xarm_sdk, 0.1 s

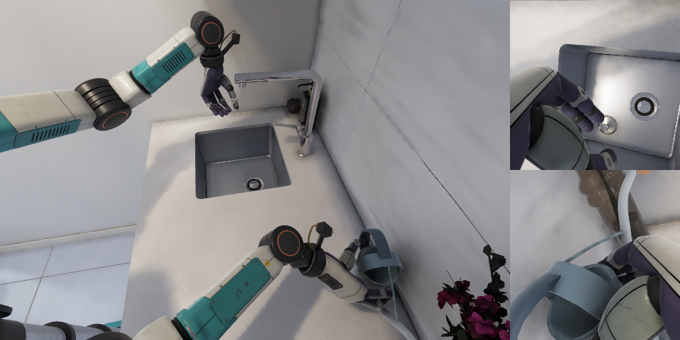R 763 17 104, 89 25 -37, 20 -97 -16, 93, tips 15 -9 122, 21 103 119, 4 104 123, -13 104 120, -28 101 99. L 514 530 179, 44 -50 -75, 57 -49 66, 30, tips 14 -26 122, 21 -70 123, 4 -70 123, -12 -70 120, -28 -72 108. Camera 497 -88 639, 8 61 -79, 99 -16 -2
right.set_servo_cartesian([763.2, 16.7, 103.7, -156.7, -66.0, -9.5])
right.set_gripper_position(850)
right.move_thumb(15.0, -8.8, 122.0)
right.move_index(21.3, 102.9, 119.2)
right.move_middle(4.0, 104.2, 122.9)
right.move_ring(-12.5, 104.3, 119.6)
right.move_little(-28.4, 101.0, 98.7)
left.set_servo_cartesian([513.8, 530.1, 179.4, 138.4, 4.2, 45.8])
left.set_gripper_position(270)
left.move_thumb(14.5, -25.6, 122.0)
left.move_index(21.2, -70.3, 122.6)
left.move_middle(4.1, -69.9, 123.0)
left.move_ring(-12.4, -70.4, 119.7)
left.move_little(-27.8, -72.5, 107.5)

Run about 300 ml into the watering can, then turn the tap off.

right.set_servo_cartesian([763.4, 16.4, 103.3, -156.7, -66.0, -9.5])
right.set_gripper_position(752)
right.move_thumb(14.9, 0.3, 122.1)
right.move_index(21.3, 93.7, 121.8)
right.move_middle(4.0, 95.0, 122.9)
right.move_ring(-12.5, 95.2, 119.6)
right.move_little(-28.4, 93.9, 102.3)
left.set_servo_cartesian([514.3, 529.9, 179.1, 138.4, 4.2, 45.8])
left.set_gripper_position(272)
left.move_thumb(14.5, -25.3, 122.0)
left.move_index(21.2, -70.5, 122.6)
left.move_middle(4.1, -70.1, 122.3)
left.move_ring(-12.5, -70.3, 119.7)
left.move_little(-27.7, -72.3, 107.5)
